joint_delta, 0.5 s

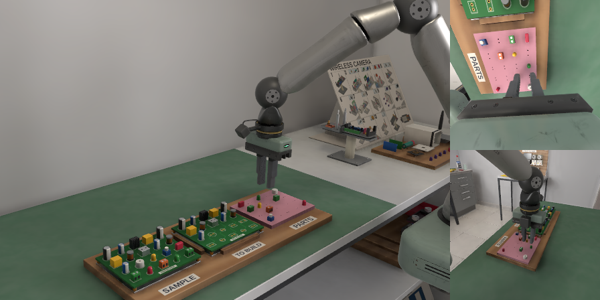R joints -27 27 15 102 -8 51 -45, 436 318 929, 0 1 -100, 100 0 0, 21. Torso joints 477. Camera -306 1200 1397, 67 -67 -32, -70 -72 3

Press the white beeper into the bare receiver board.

R551492492552500457448500
